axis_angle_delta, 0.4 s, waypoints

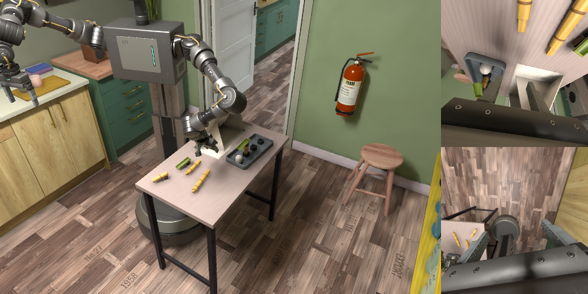R 578 -307 517, 0 0 -100, 0 -100 0, 110. L 194 379 126, -53 17 -83, -30 -95 -1, 52. Base. Camera 1464 804 1134, -77 -23 -60, -28 96 -1

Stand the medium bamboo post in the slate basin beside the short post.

right position: 0.0 0.0 0.0
left position: 8.1 -10.3 -6.8; rotation: 0.10 0.81 0.58 5.2
base: 0.0 0.0 0.0
